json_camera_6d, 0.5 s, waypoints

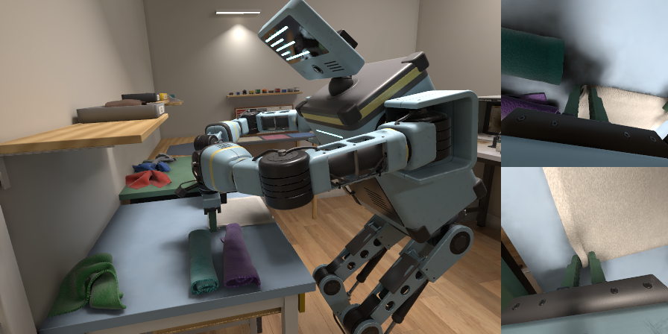R -147 123 1090, 7 99 12, 18 10 -98, 18. L -113 176 879, 2 92 39, -20 -38 91, 17. Base. Camera 1162, -5 -97 -25
{"right": {"position": [-0.147, 0.123, 1.090], "rotation": [0.981, -0.088, 0.173, 0.182, 0.102, -0.978], "gripper": 0.018}, "left": {"position": [-0.113, 0.176, 0.879], "rotation": [-0.980, 0.092, -0.174, -0.196, -0.377, 0.905], "gripper": 0.017}, "base": [0.000, 0.000, 0.000]}

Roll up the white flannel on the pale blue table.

{"right": {"position": [-0.146, 0.125, 1.087], "rotation": [0.981, -0.091, 0.174, 0.184, 0.112, -0.977], "gripper": 0.008}, "left": {"position": [-0.114, 0.177, 0.883], "rotation": [-0.981, 0.091, -0.174, -0.195, -0.378, 0.905], "gripper": 0.009}, "base": [0.000, 0.000, 0.000]}
